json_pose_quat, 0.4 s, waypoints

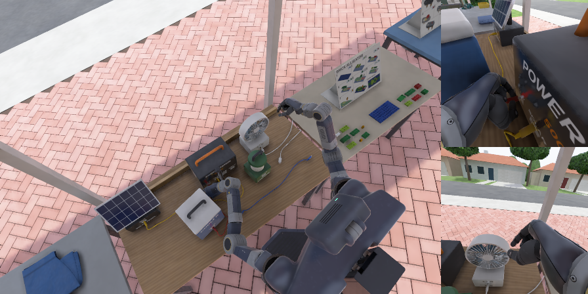R 579 -365 370, 44 40 -80, 87 -43 25, 0, tips 15 35 125, 16 58 125, 6 43 74, -10 40 66, -22 39 60. L 665 133 33, 52 -15 -84, -21 -98 4, 0, tips 12 -38 105, 18 -57 108, 6 -46 63, -10 -43 56, -22 -42 50. Base. Camera 122 294 1426, 44 -25 -87, -67 -74 -13
{"right": {"position": [0.579, -0.365, 0.370], "rotation": [0.049, -0.788, -0.530, -0.309], "gripper": 0.000, "thumb": [0.015, 0.035, 0.125], "index": [0.016, 0.058, 0.125], "middle": [0.006, 0.043, 0.074], "ring": [-0.010, 0.040, 0.066], "little": [-0.022, 0.039, 0.060]}, "left": {"position": [0.665, 0.133, 0.033], "rotation": [0.050, 0.955, -0.095, 0.275], "gripper": 0.000, "thumb": [0.012, -0.038, 0.105], "index": [0.018, -0.057, 0.108], "middle": [0.006, -0.046, 0.063], "ring": [-0.010, -0.043, 0.056], "little": [-0.022, -0.042, 0.050]}, "base": [0.000, 0.000, 0.000]}

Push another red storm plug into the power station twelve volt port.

{"right": {"position": [0.581, -0.366, 0.369], "rotation": [0.049, -0.789, -0.530, -0.308], "gripper": 0.001, "little": [-0.021, 0.039, 0.060]}, "left": {"position": [0.672, 0.128, 0.034], "rotation": [-0.035, 0.951, -0.127, 0.279], "gripper": 0.001, "thumb": [0.020, -0.060, 0.091], "index": [0.024, -0.033, 0.091], "middle": [0.006, -0.045, 0.062], "ring": [-0.011, -0.044, 0.055], "little": [-0.022, -0.042, 0.051]}}
